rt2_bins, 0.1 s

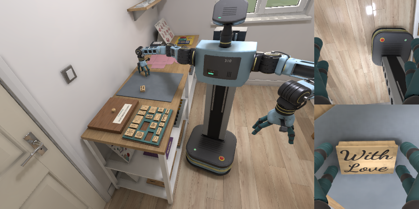R -121 -723 33, 0 0 -100, 38 93 0, 88, tips 19 -52 131, 19 52 131, -19 52 131, -19 -52 131. L 430 286 181, 0 0 -100, 0 -100 0, 112, tips 19 66 131, 19 -66 131, -19 -66 131, -19 66 131. Base. Camera 1023 110 777, -65 -42 -64, -45 88 -12

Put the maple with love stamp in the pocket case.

0 128 128 128 128 128 128 55 128 128 128 128 128 128 128 128 128 128 128 128 128 128 128 128 128 128 0 128 128 128 128 128 128 128 128 128 128 128 128 128 128 128
